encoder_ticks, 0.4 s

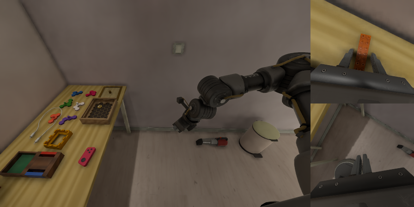R joints 99 40 -108 131 -62 -22 -37, 478 -184 203, 35 24 -91, 55 -83 0, 6. L joints 77 67 -123 65 -49 -14 4, 408 760 18, 0 45 -89, 100 0 0, 52. Torso joints 776. Base. Camera 133 -14 698, 73 -13 -67, -18 -98 0
3177,2499,824,3535,1347,1794,1626,6,2929,2809,654,2785,1489,1890,2096,52,776,0,0,2048

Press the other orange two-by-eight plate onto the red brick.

3177,2499,824,3535,1347,1794,1626,8,2926,2808,654,2783,1492,1890,2095,12,776,0,0,2048
